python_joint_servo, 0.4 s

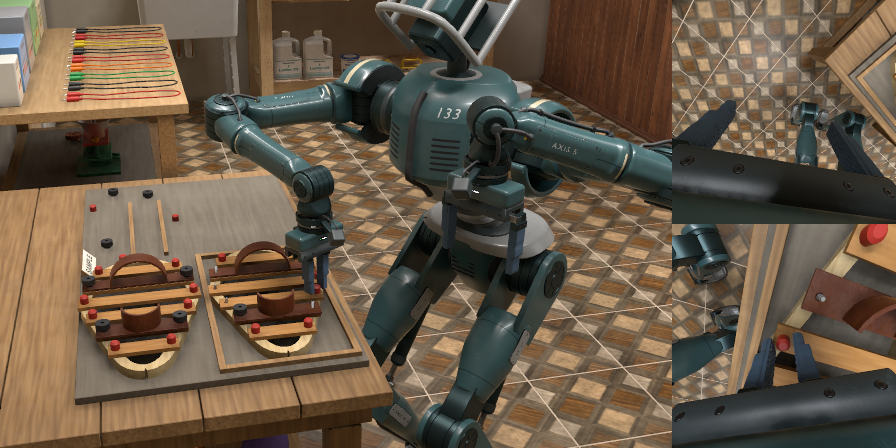R joints 89 26 -101 114 -95 79 -1, 361 -51 59, -1 1 -100, 100 0 -1, 23. L joints 117 71 -93 111 107 -108 42, 380 342 274, 0 0 -100, 0 -100 0, 110. Torso joints 255. Base. Camera 1371 1055 855, -63 -66 -41, -72 69 0
right.servo_j([1.557, 0.457, -1.767, 1.998, -1.660, 1.378, -0.020])
right.gripper.move(0.023)
left.servo_j([2.050, 1.247, -1.627, 1.930, 1.863, -1.883, 0.725])
left.gripper.move(0.110)
torso.move(0.255)
base.move(0.000, 0.000, 0.000)

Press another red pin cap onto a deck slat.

right.servo_j([1.580, 0.457, -1.743, 2.000, -1.628, 1.399, -0.024])
